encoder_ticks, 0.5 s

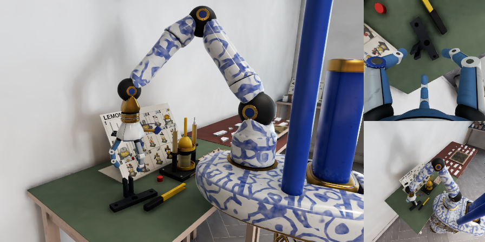R joints 16 32 42 117 -32 42 -47, 441 130 145, 0 0 -100, -6 100 0, 80, tips 0 -48 147, 41 24 147, -41 24 147. Torso joints 585. Base. Camera -20 778 493, 38 -89 -24, -92 -40 2
2224,2417,2525,3382,1680,2529,1517,80,0,-48,147,41,24,147,-41,24,147,585,0,0,2048

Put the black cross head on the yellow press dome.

2170,2480,2454,3395,1609,2449,1576,80,0,-48,147,41,24,147,-41,24,147,585,0,0,2048
